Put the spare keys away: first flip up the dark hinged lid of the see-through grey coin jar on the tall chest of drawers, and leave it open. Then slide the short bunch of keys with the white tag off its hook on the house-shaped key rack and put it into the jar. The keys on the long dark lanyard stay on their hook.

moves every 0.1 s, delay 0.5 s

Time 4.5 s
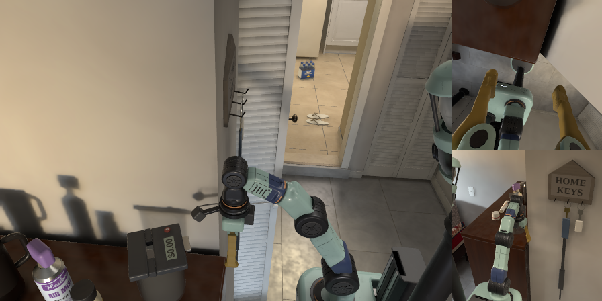C537 R498676385500600500510500600100e540647382

R500497500
hold
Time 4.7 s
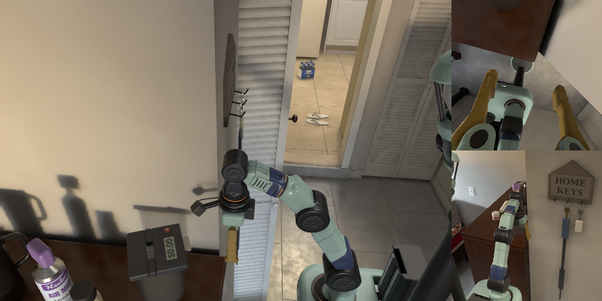C537 R498672386500600500510500600100e541643382

hold
hold
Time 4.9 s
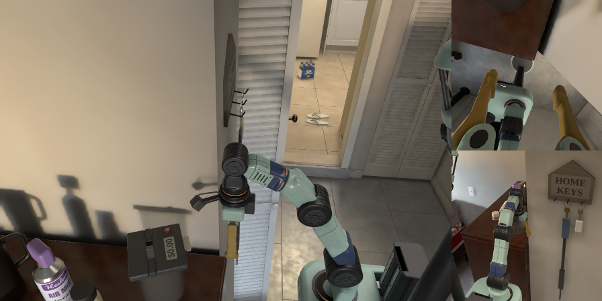C537 R498668385500600500510500600100e541638382

R500499490500499501500
R501498479500498503500
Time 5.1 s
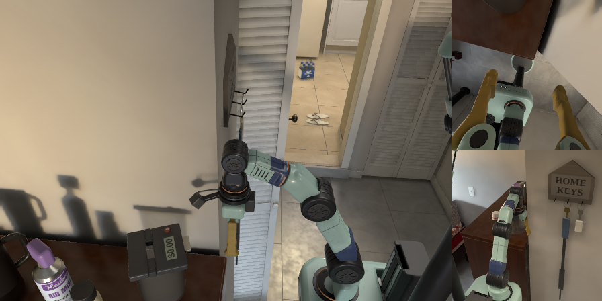C537 R498667385500600500510500600100e542634382

R503497467500496506500
R503497459499494509500
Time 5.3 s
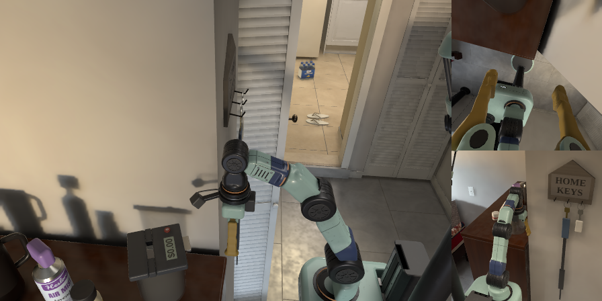C537 R498667385500600500510500600100e542634382

R497499463499493513500
R489500474498493515500
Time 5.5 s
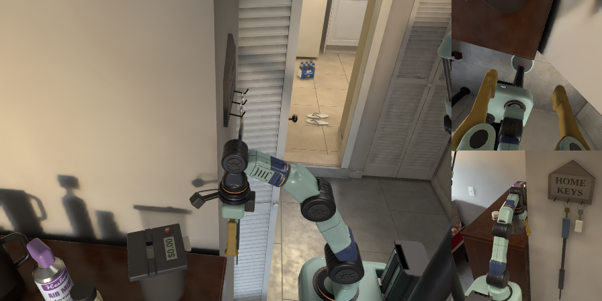C537 R498667384499600500509500600100e543634382

R481501487498492517500
R476501495499492517500
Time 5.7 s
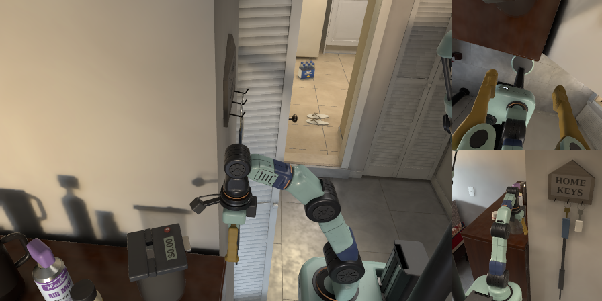C537 R499666380497600500508500600100e544633380

R475501499499493516500
R477501499499494514500
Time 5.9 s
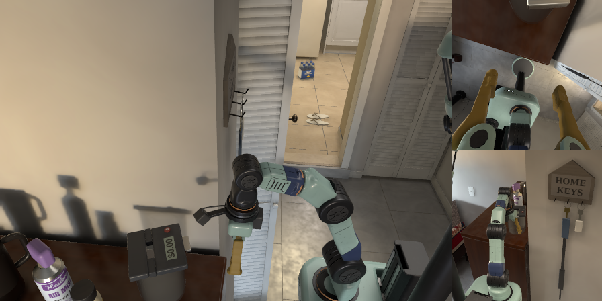C537 R499666369487599500502500600100e551631378

R482500499500495511500
R488499500500496508500
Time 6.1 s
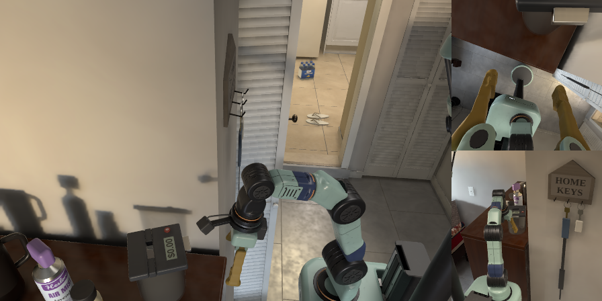C537 R495666365475597498496501600100e555630378

R492499500500497506500
R495500501
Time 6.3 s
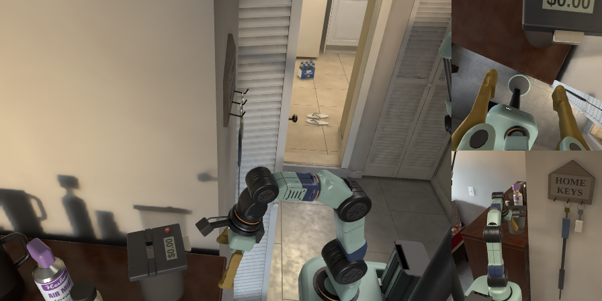C537 R491667365467594496492501600100e556630378

R497500501
R499500501500500501500
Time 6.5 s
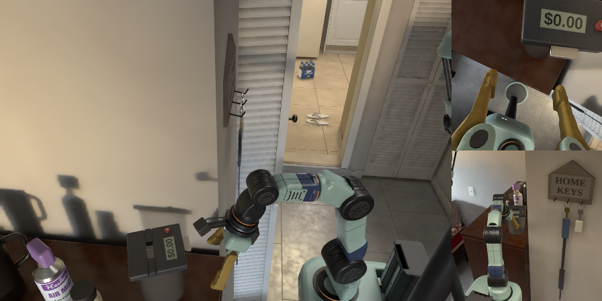C537 R487667365459591494488501599100e558629379

R500500500
hold
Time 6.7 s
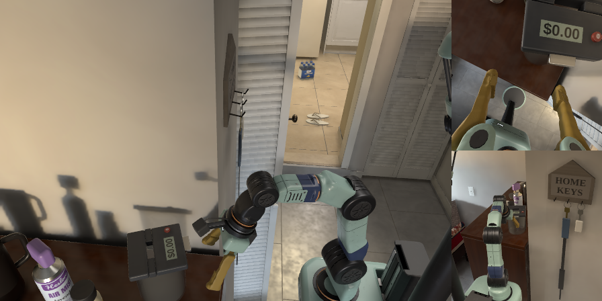C537 R485667364455589493485500599100e559629379

hold
hold
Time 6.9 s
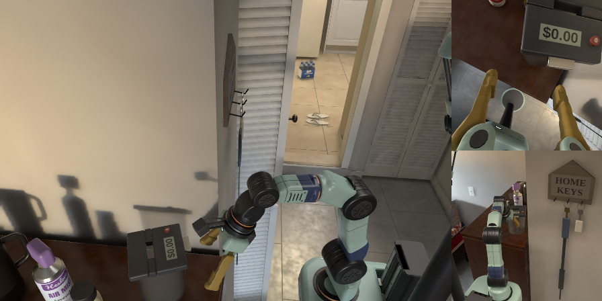C537 R484667365453588492484500599100e559629379

R497500502499499504460
R494501504498498508460
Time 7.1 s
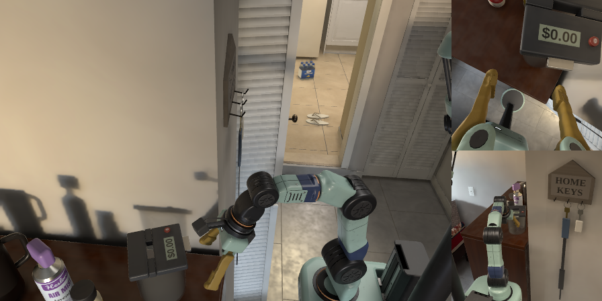C537 R483667365453588492484500599100e559629379

R493501507497497511460
R492501508497496513500
R490501509497496515460
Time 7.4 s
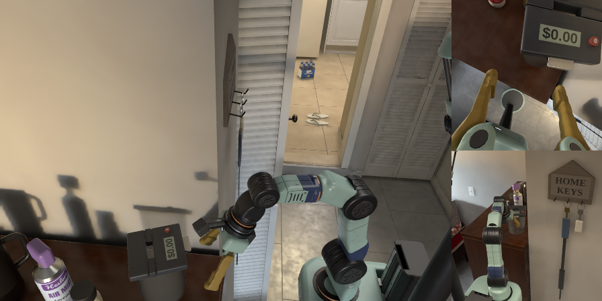C537 R484667365452588492484500599100e560629379

R490501508497497516460
R490500508497497516460
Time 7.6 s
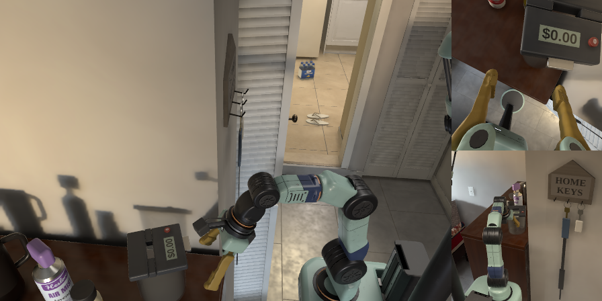C537 R483667365451587492483500599100e560629379

R490499508497496516460
R491499508497496514460
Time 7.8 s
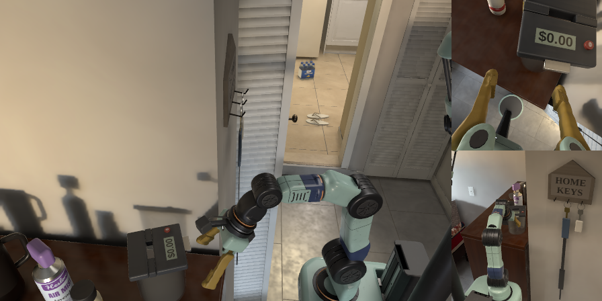C537 R481667366443581487480501598085e566629380

R493498507498497512500
R495495505499499508500
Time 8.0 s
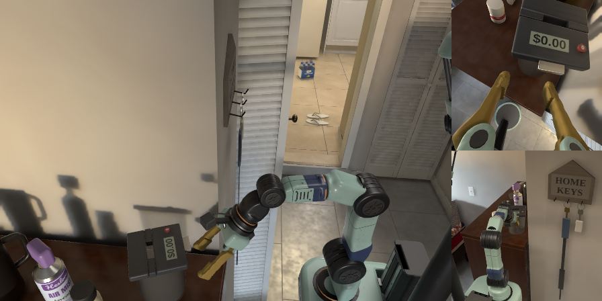C537 R479668368437576485478501598060e567629380

R497491502499499504460
R499487500500499502500
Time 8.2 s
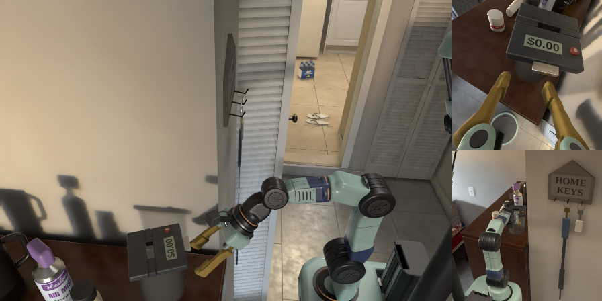C537 R477668369429567481475501597060e570629380

R499485499500500502500
R499483499499500502500
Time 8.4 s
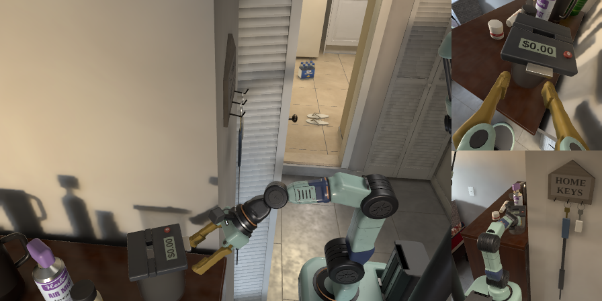C537 R475668371423559477472501596059e571629380

R498481499499499502500
R496479500499499503500
